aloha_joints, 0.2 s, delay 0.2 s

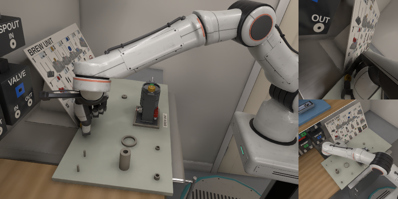R joints -25 48 68 -64 82 82, 749 176 865, -1 -1 -100, 44 -90 0, 7, tips 24 44 154, 26 85 156, 9 62 102, -14 57 91, -30 56 82. Torso joints 478. Base. Camera 497 716 1342, 7 -86 -51, -98 -15 12
[-0.438, 0.840, 1.191, -1.110, 1.423, 1.432, 0.05, 0.024, 0.044, 0.154, 0.026, 0.085, 0.156, 0.009, 0.062, 0.102, -0.014, 0.057, 0.091, -0.030, 0.056, 0.082, 0.478, 0.000, 0.000, 0.000]

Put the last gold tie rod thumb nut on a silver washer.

[-0.435, 0.766, 1.241, -1.104, 1.387, 1.367, 0.00, 0.025, 0.053, 0.151, 0.026, 0.078, 0.153, 0.009, 0.062, 0.095, -0.014, 0.058, 0.085, -0.029, 0.057, 0.077, 0.478, 0.000, 0.000, 0.000]
